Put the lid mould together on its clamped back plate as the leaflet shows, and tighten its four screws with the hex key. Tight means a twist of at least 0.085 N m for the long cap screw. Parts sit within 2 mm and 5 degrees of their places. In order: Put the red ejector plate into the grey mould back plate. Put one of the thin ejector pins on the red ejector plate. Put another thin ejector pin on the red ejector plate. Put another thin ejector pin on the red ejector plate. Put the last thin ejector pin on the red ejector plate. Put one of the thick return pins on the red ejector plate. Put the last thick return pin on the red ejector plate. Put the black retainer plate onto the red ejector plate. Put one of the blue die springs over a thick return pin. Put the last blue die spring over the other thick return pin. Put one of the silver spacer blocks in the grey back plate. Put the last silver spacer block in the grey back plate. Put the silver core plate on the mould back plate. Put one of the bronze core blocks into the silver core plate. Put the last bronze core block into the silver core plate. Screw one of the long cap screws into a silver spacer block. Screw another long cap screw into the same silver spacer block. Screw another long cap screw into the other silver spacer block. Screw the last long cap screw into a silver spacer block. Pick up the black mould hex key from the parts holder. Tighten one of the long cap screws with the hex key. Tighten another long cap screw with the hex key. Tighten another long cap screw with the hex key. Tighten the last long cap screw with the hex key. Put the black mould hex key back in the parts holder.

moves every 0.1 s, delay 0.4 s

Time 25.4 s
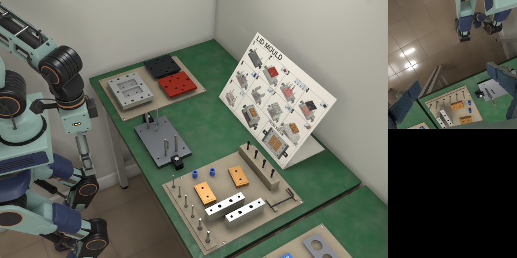C547 R430689414501600500467501595138e355593452

hold
R501501503
R503503509
R507505519500498500500
R511508530500497500500
R515511539500493500500
R517513545500489500500
R518514549500485500500
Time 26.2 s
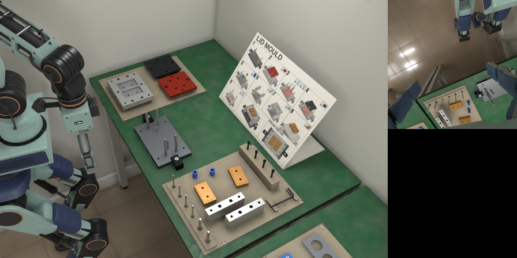C547 R431690417501600500467501594138e355593453

R519515551501482500500
R519514551501480500500
R519514550501480500500
R519514549501480499500
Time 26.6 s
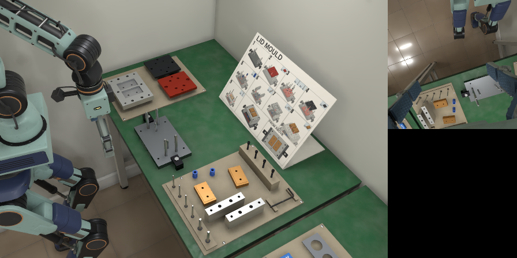C547 R438695434501600499455501589138e357593453

R519514549501480499500
R519514549501480500500
R519514550501481500500
R519514549501481499500
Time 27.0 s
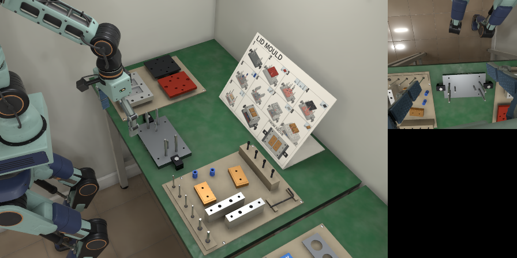C547 R446701457500600499431501573138e366592458

R519514549501480499500
R520514550501480500500
R519514549501481500500
R519514549501481499500
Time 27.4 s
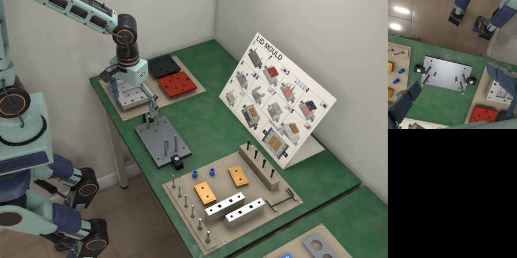C547 R454707479500600499413500549138e377593467

R519514550501480499500
R519514549501480500500
R519514549501481500500e523518528
R520514549501481499500e522520528
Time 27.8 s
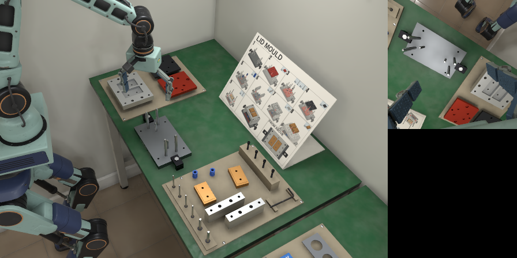C547 R462713500500600499402500521138e389597478

R520514550501480499500e522523526
R520514549501480499500
R520514549501481499500
R518517547501483499500
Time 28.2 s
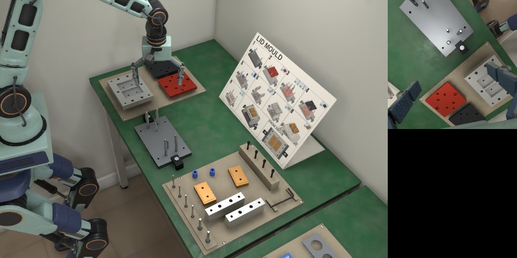C547 R470719522499600499400499491138e400605490

R518521545501486499500
R514526535501490499500
R509531522501495499500
R505533510501498499500
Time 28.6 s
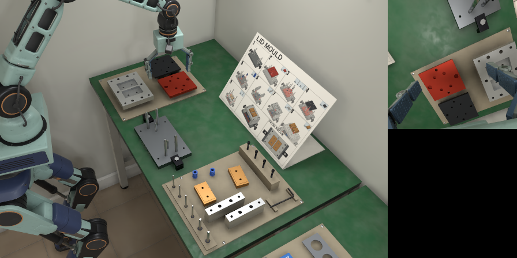C547 R478726544499600499407499463138e410616502

R502530502
R501524499
R500516499
R500508500
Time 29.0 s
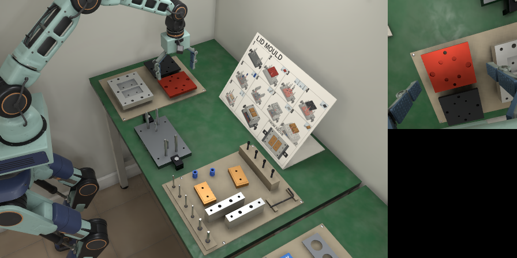C547 R483738558499600499413499451138e419630511

hold
hold
R501504501
R501508502
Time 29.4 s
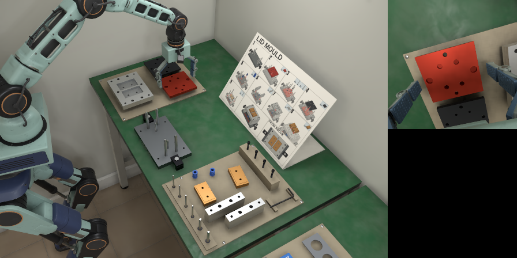C547 R483747558500600500413500451138e421635513

R501509502500499500500
R501508501
hold
hold
hold
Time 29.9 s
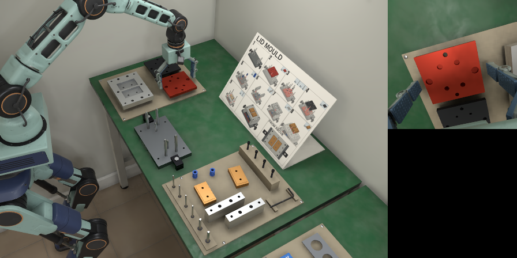C547 R483749558500600500413500451138e422636513

hold
R500500500500500500472
hold
hold
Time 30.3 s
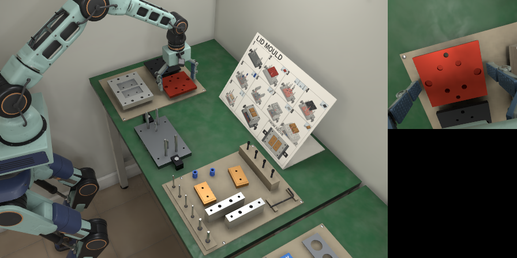C547 R484751558500600500413500450138e423637513

hold
hold
hold
hold
R500496500
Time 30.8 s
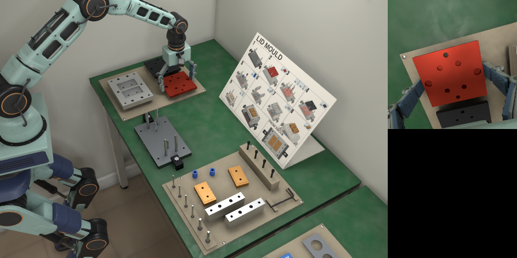C547 R484751558500600500413500450124e423637513

R500490500
R500478501
R500469501
R500461500e489484496
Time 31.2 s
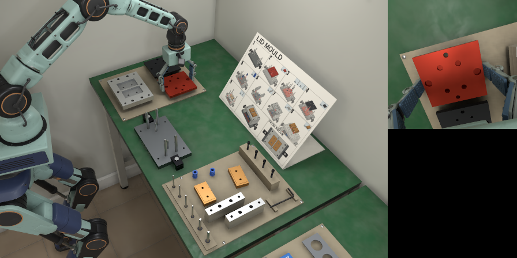C547 R484751558500600500413500450124e423637513

R500460499
R499467497
R499475491
R497484478
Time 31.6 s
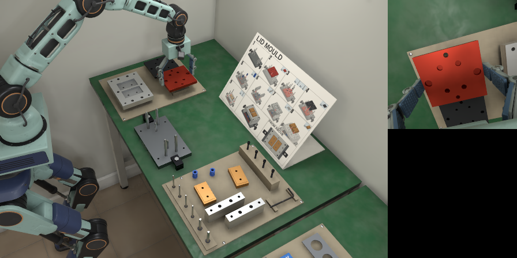C547 R484741559500600500413500450124e421633512

R495489465
R493494455
R492496450
R491498449
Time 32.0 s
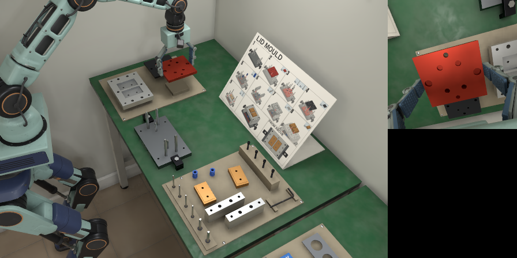C547 R483729556501600500413501450124e417627509

R491498449
R491498448
R492498448
R492498448e491487480
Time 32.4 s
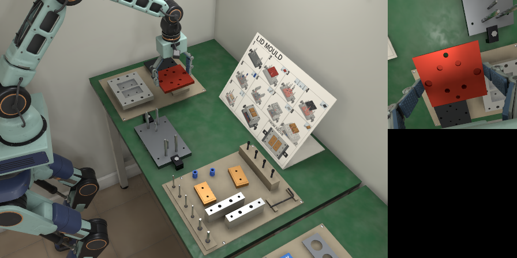C547 R480727536501600501413501450124e413616499

R492499450e491488482
R492499451e492490481
R492500454e494492482
R493502460e496495485
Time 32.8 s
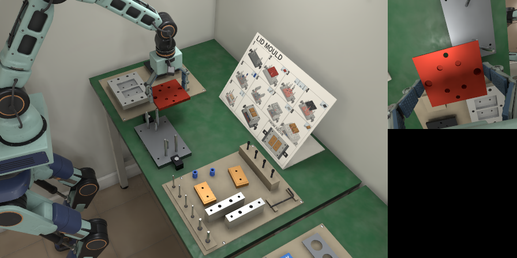C547 R477727513501600501413501450124e409609487

R495505469e499498490
R497512481
R498518492
R499522497500500500500
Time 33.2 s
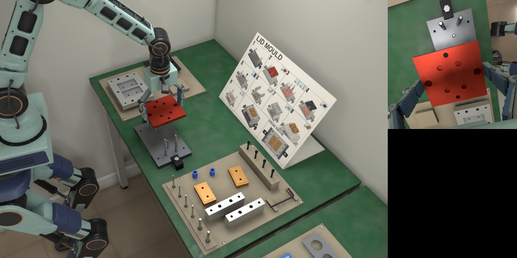C547 R473728492501600500413501450124e405604479

R500520500
R500515500
R500508500
R499502500
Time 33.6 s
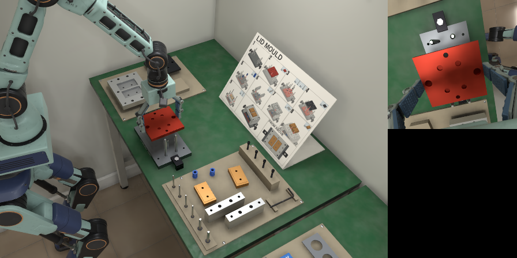C547 R472734485500600500413500450124e407605476

hold
hold
hold
hold
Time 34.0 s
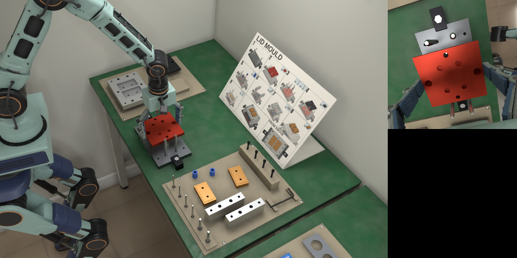C547 R472740485500600500413500450124e412607477

R500499499
hold
R500501498499501500500
R500502499
R500503500500500500500
R500503500
R500504500
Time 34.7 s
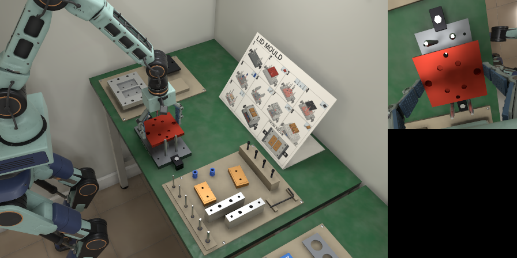C547 R472741484500600500413501450124e412607477

R500504500
R500504500
R500503500
R500503500
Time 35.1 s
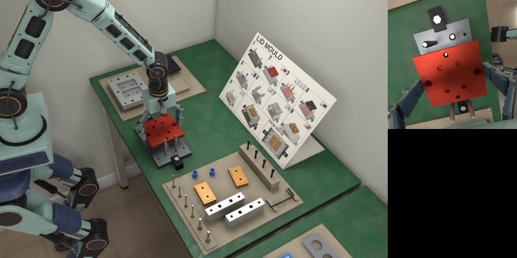C547 R472742484500600500413500451124e413608478

R500503500
R500503500
R500504500
R500504500
